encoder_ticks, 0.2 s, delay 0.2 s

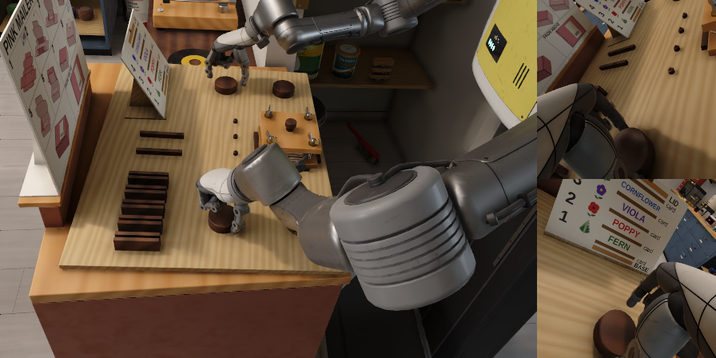R joints 9 46 -26 109 15 -71 56, 587 -403 49, 1 0 -100, 95 -30 1, 50, tips 11 6 134, 16 96 135, 7 47 80, -11 43 71. L joints 70 45 -111 105 13 -30 82, 575 63 32, 0 0 -100, -71 71 0, 36, tips 12 -12 134, 18 -81 135, 7 -49 67, -11 -46 60. Torso joints 821. Base. Camera 580 687 735, -10 -72 -69, -99 3 11
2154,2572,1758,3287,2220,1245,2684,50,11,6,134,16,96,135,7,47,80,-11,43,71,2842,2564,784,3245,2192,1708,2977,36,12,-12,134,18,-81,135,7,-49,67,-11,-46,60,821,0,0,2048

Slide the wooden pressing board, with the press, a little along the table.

2150,2579,1754,3282,2230,1270,2665,50,11,6,134,16,97,136,7,47,80,-11,43,71,2840,2563,786,3244,2191,1705,2980,21,12,-37,131,19,-58,130,7,-48,67,-11,-46,60,821,0,0,2048
